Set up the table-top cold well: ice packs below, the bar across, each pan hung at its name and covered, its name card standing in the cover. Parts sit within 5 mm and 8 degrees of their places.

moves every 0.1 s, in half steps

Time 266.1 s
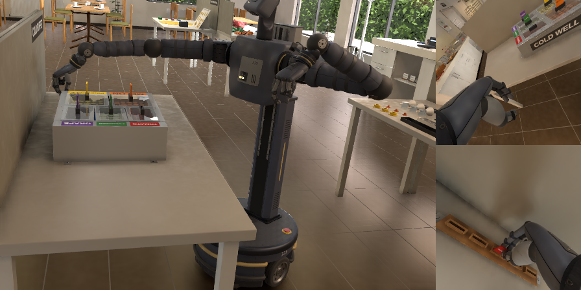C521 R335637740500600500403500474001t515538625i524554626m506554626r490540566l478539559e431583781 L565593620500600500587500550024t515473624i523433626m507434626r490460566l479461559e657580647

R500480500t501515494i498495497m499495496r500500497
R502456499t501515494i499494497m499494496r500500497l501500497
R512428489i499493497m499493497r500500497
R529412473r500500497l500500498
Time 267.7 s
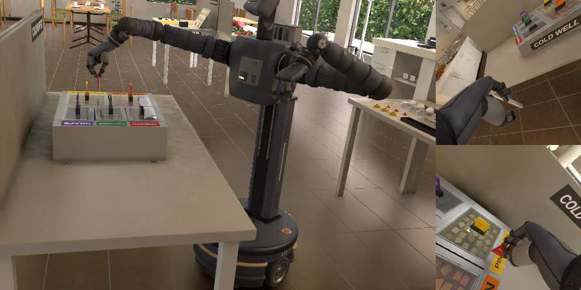C521 R392599683497600499403497474000t515540624i524554625m506554625r490543556l478542551e433562771 L565593620500600500587500550024t515473624i523433626m507434626r490460566l479461559e657580647

R594478409e518478424
R594480409498500501500e523478417
R592480409
R591480408
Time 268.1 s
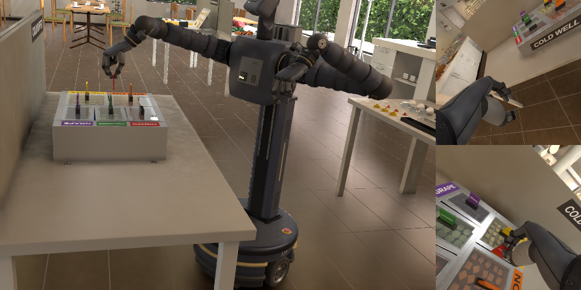C521 R412595663497600499403497474000t515540624i524554625m506554625r490543556l478542551e437557754 L565593620500600500587500550024t515473624i523433626m507434626r490460566l479461559e657579647

R593482407501500502500
R594486409e554484407
R594490409e563486409
R589494413498500501500e566494412
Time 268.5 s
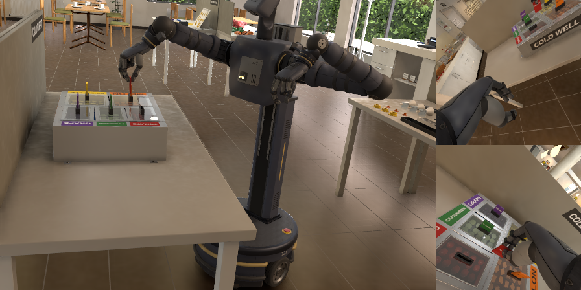C521 R432592643496600499404496474000t515540624i524554625m506554625r490543556l478542551e449554733 L565593620500600500587500550024t515473624i523433626m507434626r490460566l479461559e657579647

R577504424e562504426
R561514440e553510442
R536524465e530512468
R513528486
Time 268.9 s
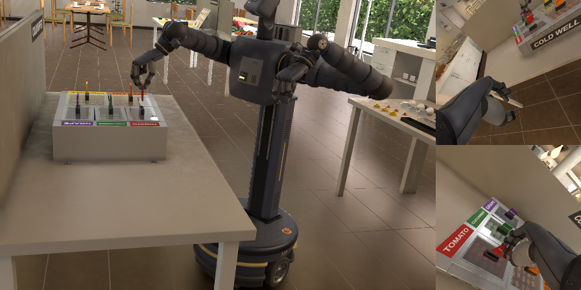C521 R443596632496600499403496474000t515540624i524554625m506554625r490543556l478542551e460556720 L565593620500600500587500550024t515473624i523433626m507434626r490460566l479461559e657579647

R500522500
R499512503
R498504501
R500502500
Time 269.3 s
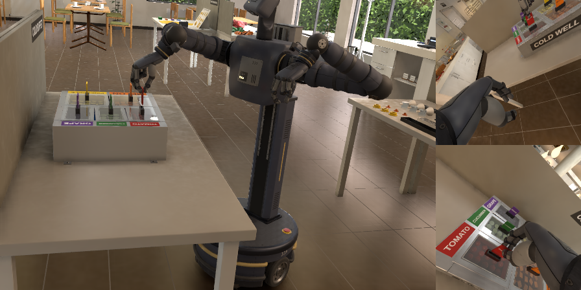C521 R443598632496600499403496474000t515540624i524554625m506554625r490543556l478542551e459557720 L565593620500600500587500550024t515473624i523433626m507434626r490460566l479461559e657580647

hold
hold
hold
hold
R500506500501500502500
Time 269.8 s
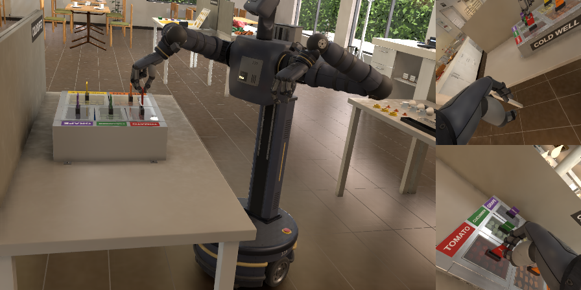C521 R443598632496600499403496474000t515540624i524554625m506554625r490543556l478542551e459558720 L565593620500600500587500550024t515473624i523433626m507434626r490460566l479461559e657580647

R501512497502500504500
R501518497t502513495i498492497m500492496
R500520500
R500520500
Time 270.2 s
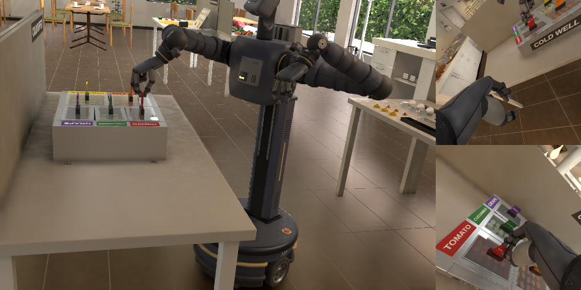C521 R443602632494600500404494474000t515540624i524554625m506554625r490543556l478542551e459559719 L565593620500600500587500550024t515473624i523433626m507434626r490460566l479461559e657580647

R500516500
R500512500
R501510502
hold
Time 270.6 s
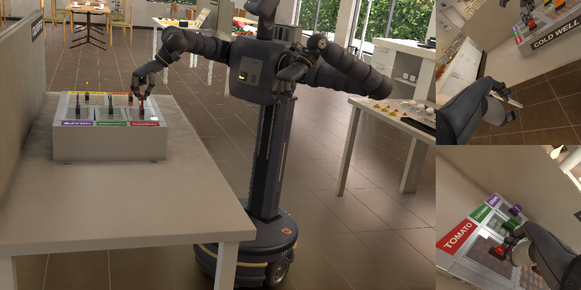C521 R443605632494600500404494474000t515540624i524554625m506554625r490543556l478542551e459561719 L565593620500600500587500550024t515473624i523433626m507434626r490460566l479461559e657580647

hold
R498500501
hold
hold
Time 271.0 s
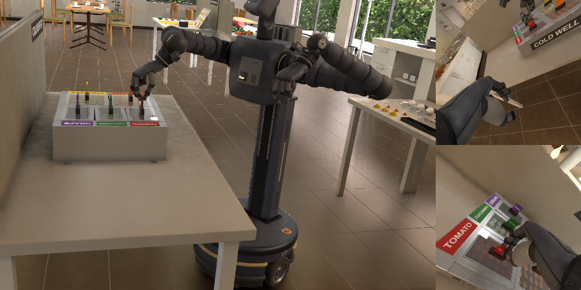C521 R443605632494600500404494474000t515540624i524554625m506554625r490543556l478542551e459561719 L565593620500600500587500550024t515473624i523433626m507434626r490460566l479461559e657580647

hold
hold
R500498500t501507498i499496499m500496498
Rt500501500i500499500m500499500
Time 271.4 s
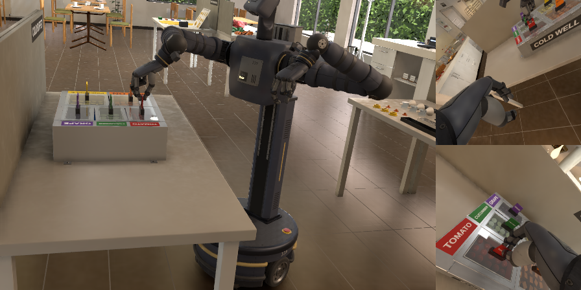C521 R442605632494600500404494474000t515539624i524554625m507554625r490543556l478542551e459561719 L565593620500600500587500550024t515473624i523433626m507434626r490460566l479461559e657580647

R500496500t500498500i500501500m500502500
Rt500498500i500503500m500503500
Rt500497500i500504500m500504500
R502496504t500492500i500508500m500508500r500499502l500499501
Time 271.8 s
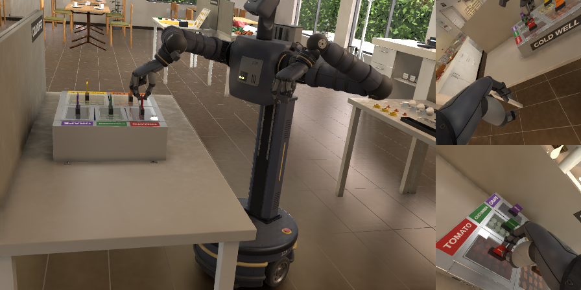C521 R443604632494600500404494474007t515536624i524557625m507558625r490543556l478542551e459561719 L565593620500600500587500550024t515473624i523433626m507434626r490460566l479461559e657580647

R501486518500496500500t500484500i500516500m500516500r500496504l501498505
R496476539500492500500t500480500i500519500m500520500r500499505l500499504
R492472577500486500500i500515500r500499503l501498504
R489474610501480497500r500501504l500499504e423474610
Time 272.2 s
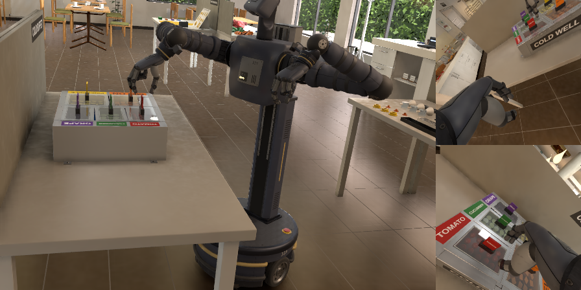C521 R442600643494600499406494467047t515516624i524577625m507578625r490541561l479539556e451558728 L565593620500600500587500550024t515473624i523433626m507434626r490460566l479461559e657580647

R489478631501476497500l501499504e423478630
R490482637501474497500r500501503e432492639
R490486637503474496500r500500502e445502646
R490490637503474496500l500500501e458510650
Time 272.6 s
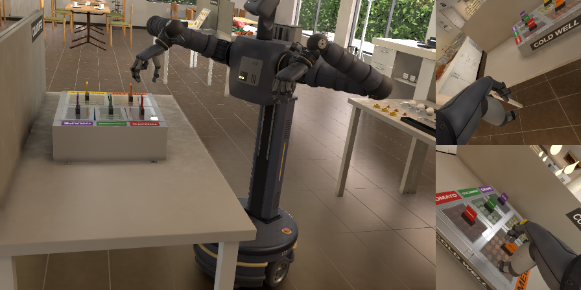C521 R440596672496600498414495450050t515514624i524579625m507579625r490541565l479539559e437555758 L565593620500600500587500550024t515473624i523433626m507434626r490460566l479461559e657580647

R490492637503474496500r500499501e472516654
R489492640503474496500r500499501e488520654
R489494640503474496500
R488494638503474496500
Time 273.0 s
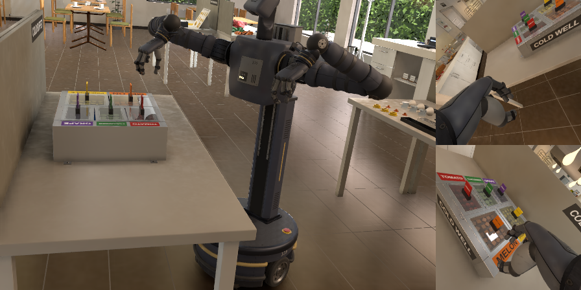C521 R438594702498600498425497434050t515514624i524579625m507579625r490540566l479539560e434560791 L565593620500600500587500550024t515473624i523433626m507434626r490460566l479461559e657579647

R488496638504474498500
R490496637502472499500
R490496637503472496500
R490496633503474496500
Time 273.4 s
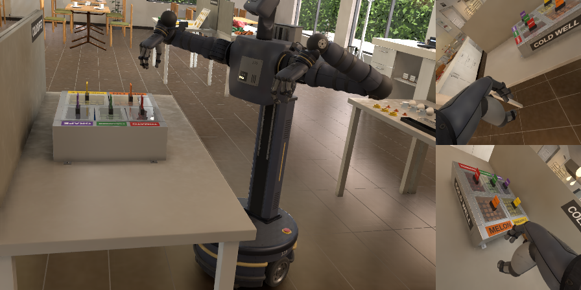C521 R436594731499600499439499421050t515514624i524579625m507579625r490540566l479539560e444571824 L565593620500600500587500550024t515473624i523433626m507434626r490460566l479461559e657579647

R490496617502478499500
R490496596502482499500
R493498567502488499500
R495500541502492499500
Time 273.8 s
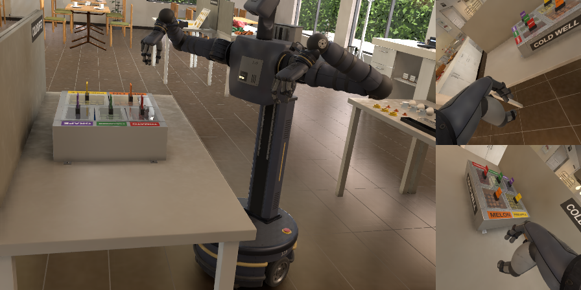C521 R435593750499600499449499414050t515514624i524579625m507579625r490540566l479539560e459581841 L565593621500600500587500550024t515473624i523433626m507434626r490460566l479461559e657579647

R497500520
R499500507502498499500
R500500500
hold
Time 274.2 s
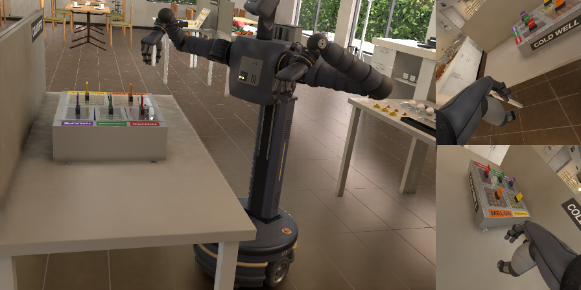C521 R434593751500600500450500413050t515514624i524579625m507579625r490540566l479539560e460581842 L565593620500600500587500550024t515473624i523433626m507434626r490460566l479461559e657579647

hold
hold
hold
hold
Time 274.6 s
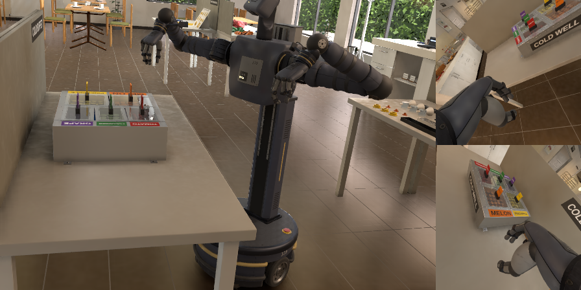C521 R434593751500600500450500413050t515514624i524579625m507579625r490540566l479539560e460581842 L565593620500600500587500550024t515473624i523433626m507434626r490460566l479461559e657579647

hold
hold
hold
hold
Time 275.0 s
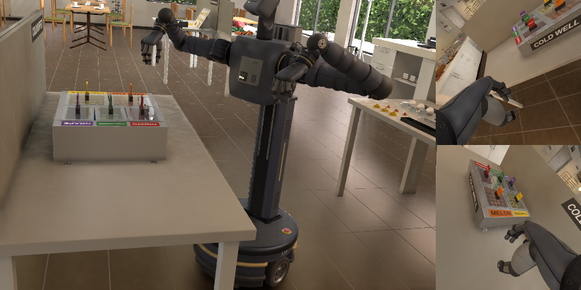C521 R434593751500600500450500413050t515514624i524579625m507579625r490540566l479539560e460581842 L565593620500600500587500550024t515473624i523433626m507434626r490460566l479461559e657579647

done
